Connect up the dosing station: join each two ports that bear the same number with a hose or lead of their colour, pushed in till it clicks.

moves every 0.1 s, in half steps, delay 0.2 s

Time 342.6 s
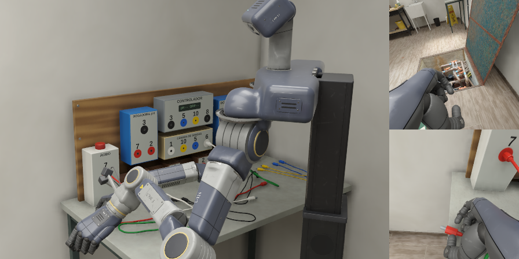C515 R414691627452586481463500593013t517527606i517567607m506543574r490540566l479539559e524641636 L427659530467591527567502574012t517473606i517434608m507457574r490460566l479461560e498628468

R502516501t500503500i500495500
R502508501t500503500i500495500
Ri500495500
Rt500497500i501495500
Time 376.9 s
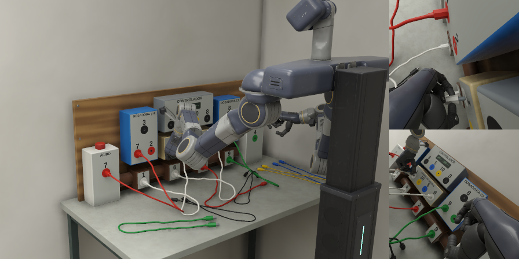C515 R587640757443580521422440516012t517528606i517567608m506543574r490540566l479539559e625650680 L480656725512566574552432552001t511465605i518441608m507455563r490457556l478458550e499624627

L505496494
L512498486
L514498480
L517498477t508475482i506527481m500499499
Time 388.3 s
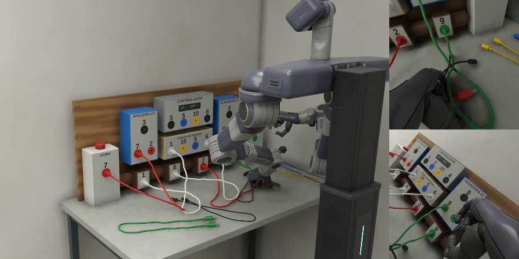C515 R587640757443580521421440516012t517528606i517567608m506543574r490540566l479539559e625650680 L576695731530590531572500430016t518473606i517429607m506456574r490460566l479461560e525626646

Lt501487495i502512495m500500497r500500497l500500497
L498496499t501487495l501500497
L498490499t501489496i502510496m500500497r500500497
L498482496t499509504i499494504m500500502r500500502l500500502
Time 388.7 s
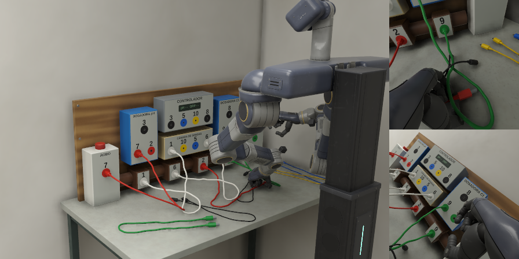C515 R587640757443580521422440516012t517528606i517567608m506543574r490540566l479539559e625650680 L576695731530590531572500430001t518463603i519439604m506457572r490460564l479461557e525626646

L498472490t499512505i498491506r500500502l500500502
L494466482i498492505
L489464470i499498501m500500502r500500501l500500501
L485466459m500500501e461498477
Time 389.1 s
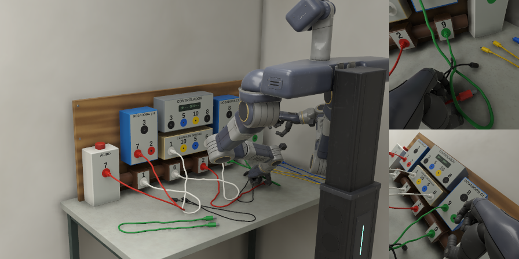C515 R587640757443580521422440516012t517528606i517567608m506543574r490540566l479539559e625650680 L575690730530590531572500430012t517471606i517433608m506457573r490460565l479461559e522625645

L482470453e461498475
L484476457e467502474
L489484467e477504481
L494490479e488502490
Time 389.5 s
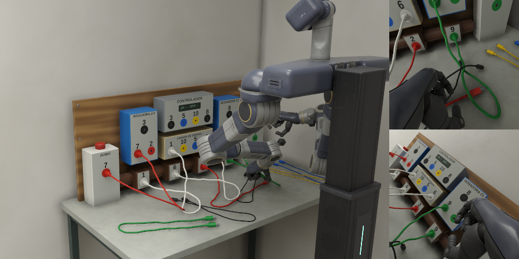C515 R587640757443580521422440516012t517528606i517567608m506543574r490540566l479539559e625650680 L572684721530590531572500430013t518473607i517433608m506457574r490460566l479461559e514626640

Le495500496
hold
hold
hold
L502506507503498497500
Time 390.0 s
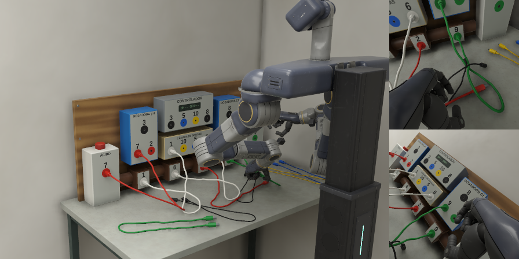C515 R587640757443580521422440516012t517528606i517567608m506543574r490540566l479539559e625650680 L571682719530590531572500430013t518473607i517433608m506457574r490460566l479461559e512626638

L506514521505498497500
L511522536507496495500
L515530547508494494500
L518532544508494494500e540502524
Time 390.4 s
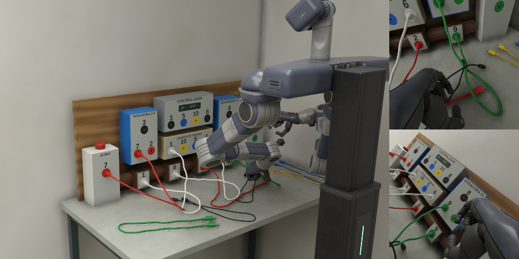C515 R587640757444580521421440516012t517528606i517567608m506543574r490540566l479539559e625650680 L573685724532588534573500432013t517473607i517433608m506457574r490460566l479461559e515627640

L518530537505496494500e539498525
L518526531
L517524523t500496500i501505500
L514516517t500495500
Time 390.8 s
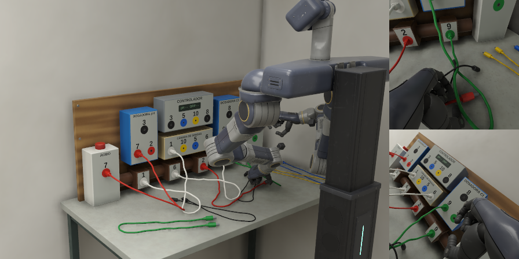C515 R587640757444580521421440516012t517528606i517567608m506543574r490540566l479539559e625650680 L577692733534586538575500434013t517473607i517433608m506457574r490460566l479461559e524627645

L509510511i501505500
L505506504i500505500
Lt500499500i500505500
Lt500499500i500505500
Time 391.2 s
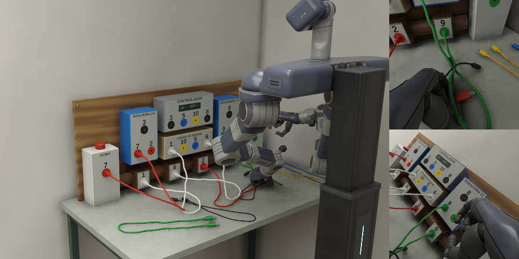C515 R587640757443580521421440516012t517528606i517567608m506543574r490540566l479539559e625650680 L579695736534586538575500434005t518468607i518439608m506457574r490460566l479461559e528627647

Lt500497500i501506500
Lt500497500i501506500
Lt500500499i500502499
Lt501488493i502513491m500500498r500499499l500500499
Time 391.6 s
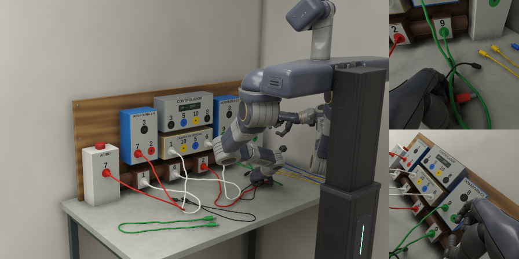C515 R587640757443580521421440516012t517528606i517567608m506543574r490540566l479539559e625650680 L579695736534586538575500434002t517466607i518443609m506457574r490460565l479461559e529627647

Lt503477484i505522482m500500497r500500497l500500498
Lt505470478i506527476m500500497l501500497
Lt505473481i503523480m500500497r500500497
Li505523482m500500497r500500497l501499498
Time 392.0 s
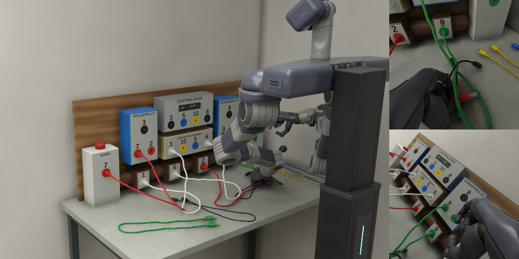C515 R587640757443580521421440516012t517528606i517567608m506543574r490540566l479539559e625650680 L579695736534586538575500434000t517462604i520447605m506456572r490460563l479461557e529627647

Lt505475483m500500497r500500497l500500498
Lt505475482m500500497l500500498
Li506524481m500500497r500499497l500500498
Lt505474481m500500497l500499498
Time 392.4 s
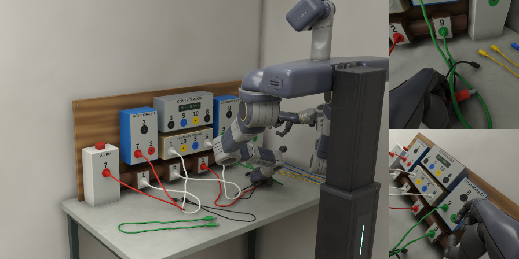C515 R587640757443580521422440516012t517528606i517567608m506543574r490540566l479539559e625650680 L579695736534586538575500434000t517462604i519447606m506456568r490460560l479461554e529627647

Lm500500497r500499498l500499498
Lm500500497r500499498
Lm500499498l500499499
L495498493l500499499
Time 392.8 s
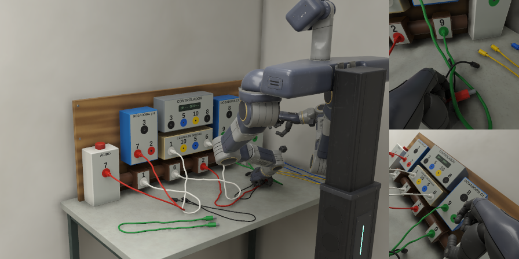C515 R587640757443580521422440516012t517528606i517567608m506543574r490540566l479539559e625650680 L579695736534586538575500434000t517462604i519447606m506456564r490459558l479460552e528627647

L492496488m500499499r499499499
L484492479
L476488469i506525481
L473486458r500499499e458506472
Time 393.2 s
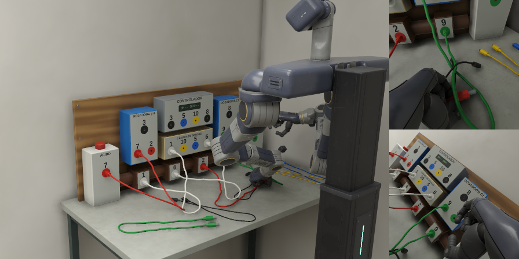C515 R587640757443580521422440516012t517528606i517567608m506543574r490540566l479539559e625650680 L577695734534586538575500434000t517461604i519447606m506455563r490458556l478459551e526628645

L475484449e456506468
L484486442i506525480e462512462
L492492435e471516460
L505496433e480518462
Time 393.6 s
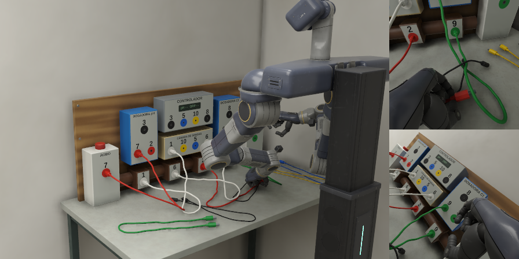C515 R587640757443580521421440516012t517528606i517567608m506543574r490540566l479539559e625650680 L572692723534586538575500434000t517462604i519447606m506455563r490457556l478459551e516630637

L517500431e490520465
L522504434e499520470
L520510443e502516476
L514516459e504512483
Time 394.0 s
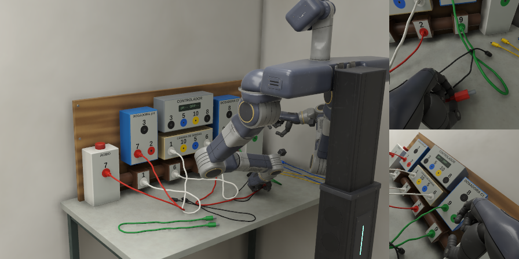C515 R587640757443580521422440516012t517528606i517567608m506543574r490540566l479539559e625650680 L575692709534586539575500434000t517461604i519447606m506455563r490457556l478459551e514634629

L508518478e505508491
L502512491t505477485i505521484m500500501r500500501l500500501
Lt502491496i501506495m500501505r500502504l501501503
Lt500509502i498489501m500501509r500502508l501502507
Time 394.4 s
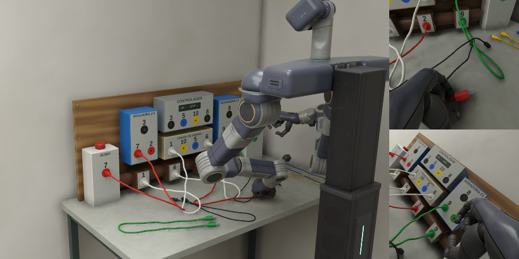C515 R587640757443580521421440516012t517528606i517567608m506543574r490540566l479539559e625650680 L577695704534586538575500434000t517462604i519447606m506455563r490457556l478459551e514636627

L500500497t500513502i498484501m500501506r500502508
Lt501516502i498482501r500501507
Li499489501m500500502r500500506l500500502
Lt500504500i499497500m500500504l500500502
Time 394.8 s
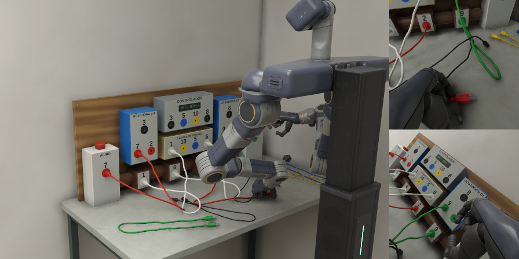C515 R587640757443580521422440516012t517528606i517567608m506543574r490540566l479539559e625650680 L577695703534586538575500434014t517473606i517431607m506456570r490460564l479461558e514636627

Li500502500
Lt500499500i500502500
hold
hold
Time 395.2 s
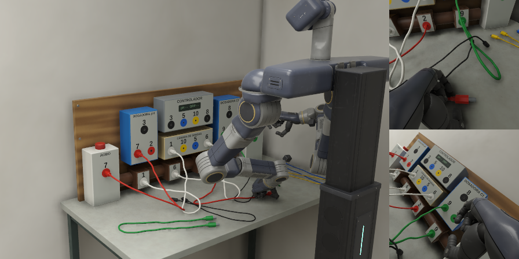C515 R587640757443580521422440516012t517528606i517567608m506543574r490540566l479539559e625650680 L577695703534586538575500434019t517477606i517429607m506456574r490460567l479461560e515636627

Lr500499501
hold
hold
Lr500499501
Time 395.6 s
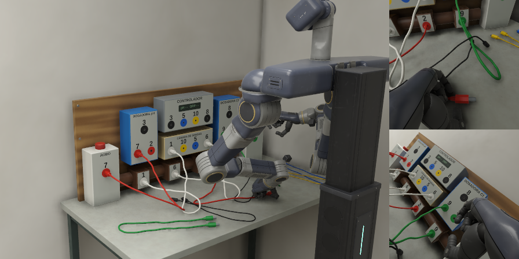C515 R587640757443580521422440516012t517528606i517567608m506543574r490540566l479539559e625650680 L577695703534586538575500434019t517477606i517429607m506456574r490460567l479461560e515636627

L499504502501510498500
L502504504500520500500
L505504504500526500500r499499501
L506504505501528498500r499499500
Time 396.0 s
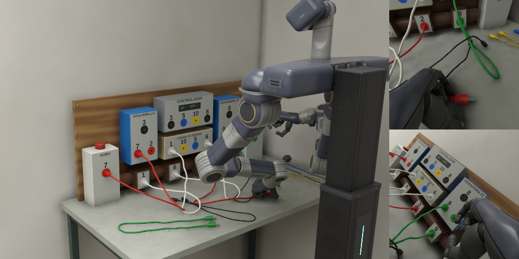C515 R587640757443580521422440516012t517528606i517567608m506543574r490540566l479539559e625650680 L577695704535586536570501429019t517477606i517429607m506456574r490460567l479461560e513635627

L506504505500528497500e474476512
L506504505498528499500r500499500e476472516
L507504504500528500500e480474514
L507506504500526500500
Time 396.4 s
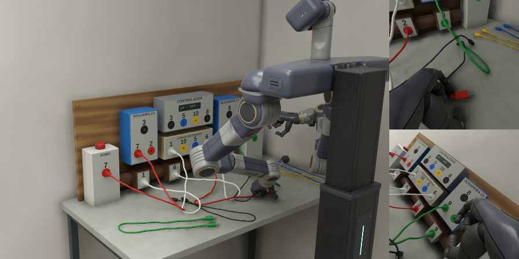C515 R587640757443580521421440516012t517528606i517567608m506543574r490540566l479539559e625650680 L579695704542587528555500416019t517477606i517429607m506456574r490459566l479461560e508630629

L503504503500516497500l501501500
L502504501
Lt501495500i501505500r500500501
Lr500501500
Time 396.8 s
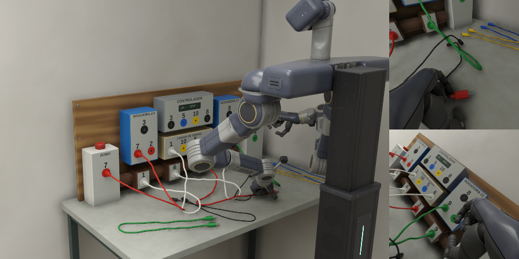C515 R587640757443580521421440516012t517528606i517567608m506543574r490540566l479539559e625650680 L580695705544587523545501411019t517477606i517429607m506456574r490459566l479461560e505627631

Lt500496500i500505500l500499500
Lt500498500i500505500
Li500505500
Lt500498500i500505500
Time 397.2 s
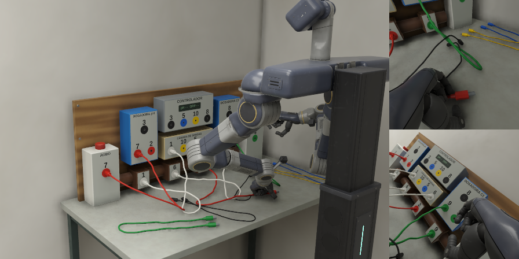C515 R587640757444580521421440516012t517528606i517567608m506543574r490540566l479539559e625650680 L579695705544587523545501411011t517472606i517435608m506456574r490460565l479461559e505627631

Lt500497500i501505500
Lt500496500i500500501
Lt500496500i500499500
Lt500497500
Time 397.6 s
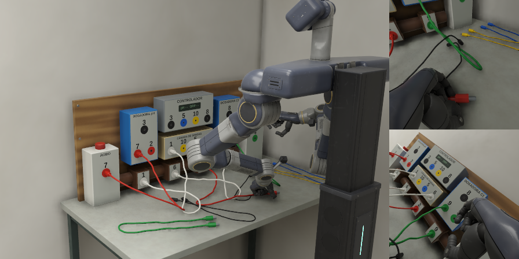C515 R587640757444580521421440516012t517528606i517567608m506543574r490540566l479539559e625650680 L579695705544587523545501411006t517469607i518440608m506456574r490460565l479461559e505627631

Lt500497500
Lt500497500
Lt500497500
hold
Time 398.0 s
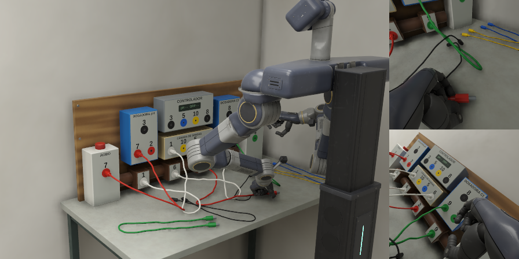C515 R587640757444580521421440516012t517528606i517567608m506543574r490540566l479539559e625650680 L579695705544587523545501411003t517465607i518438608m506456574r490460565l479461559e505627631

Lt501497497i501505497
Lt502486490i503516491m500500498r500499498l500500498
Lt504477482i506524483m500500497r500500497
Lt504474480i506525481m500500497r500500497l501500497
